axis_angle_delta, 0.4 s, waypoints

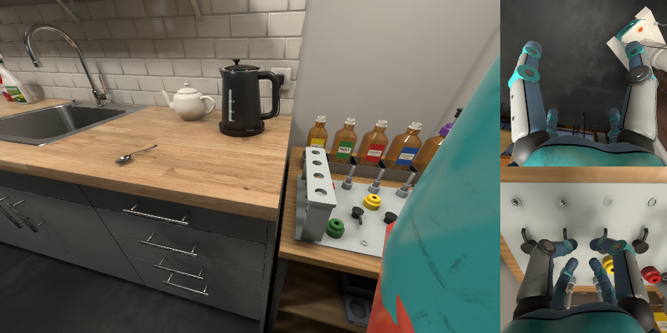R 24 -573 103, 1 1 -100, 96 -27 1, 28, tips 0 -21 123, 21 0 123, 0 21 123, -21 0 123. L 507 315 291, 0 0 -100, 0 -100 0, 126, tips 0 73 123, 73 0 123, 0 -73 123, -73 0 123. Base. Head -47 33. Camera 136 -65 414, 57 -61 -54, -73 -68 0

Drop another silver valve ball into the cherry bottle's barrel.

right position: -5.5 3.7 -6.0; rotation: 0.67 -0.70 0.23 0.2; gripper: 2.8; thumb: 0.0 0.0 0.0; index: 0.0 0.0 0.0; middle: 0.0 0.0 0.0; ring: 0.0 0.0 0.0
left position: 0.0 0.0 0.0; rotation: -0.41 -0.91 0.03 0.1
base: 0.0 0.0 0.0
